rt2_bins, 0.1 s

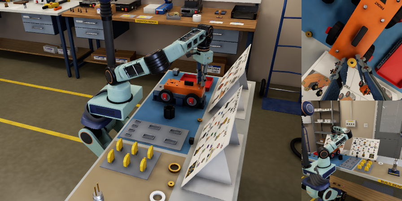R 451 172 141, 0 0 -100, -76 65 0, 24. Base. Camera 718 -1201 848, -33 79 -51, 93 37 -3

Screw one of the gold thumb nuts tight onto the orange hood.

0 128 128 128 128 128 83 255 128 128 128
